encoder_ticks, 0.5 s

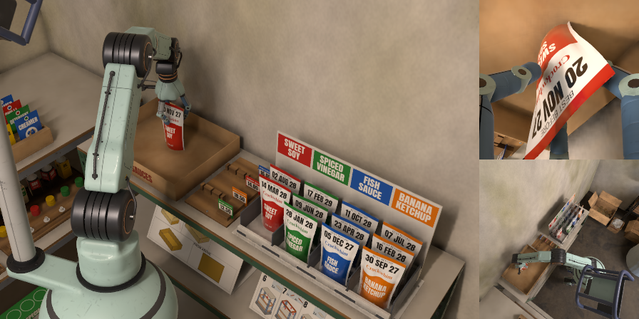R joints -11 35 80 -2 56 27, 566 116 127, 3 1 -100, 97 -25 2, 41, tips 0 -28 147, 24 14 147, -25 14 147. Torso joints 284. Base. Camera -719 -572 1146, 72 26 -64, 33 -94 -1
1918,2450,2954,2030,2689,2354,41,0,-28,147,24,14,147,-25,14,147,284,0,0,2048

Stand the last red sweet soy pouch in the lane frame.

1919,2452,2959,2030,2680,2353,12,0,-17,147,15,9,147,-16,9,147,284,0,0,2048
